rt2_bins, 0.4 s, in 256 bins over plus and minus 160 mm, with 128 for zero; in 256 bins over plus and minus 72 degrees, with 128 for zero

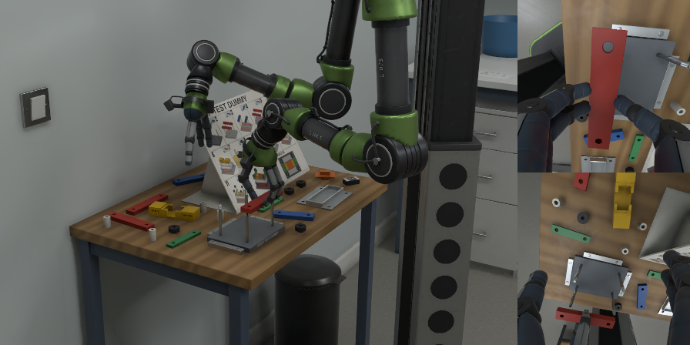R 466 -154 214, 0 0 -100, -25 -97 0, 126, tips 0 -75 146, 12 74 147, -12 74 147. L 306 -45 125, -3 -1 -100, 83 -56 -2, 24, tips 0 20 143, 12 -21 146, -12 -21 146. Base. Camera 363 1795 848, -3 -94 -34, -100 3 0

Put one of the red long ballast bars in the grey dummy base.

0 128 128 128 128 128 128 0 128 128 128 128 128 128 128 128 128 129 120 123 128 129 128 237 128 129 129 128 128 128 128 129 127 128 128 128
